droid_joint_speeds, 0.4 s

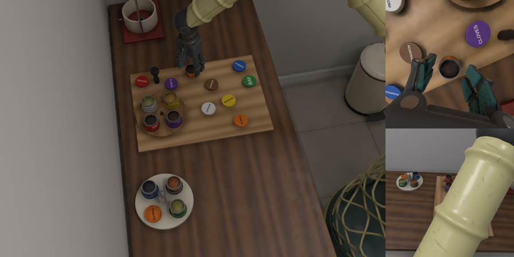R joints 146 34 -27 91 -13 -44 -63, 628 -725 67, 0 0 -100, 51 -86 0, 64. Torso joints 599. Base. Camera 974 216 1341, -16 -47 -87, -91 41 -5

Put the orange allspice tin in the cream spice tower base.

[-0.06, 0.03, 0.02, 0.01, -0.01, 0.07, 0.00, 0.43, 0.000, 0.000, 0.000, 0.000]
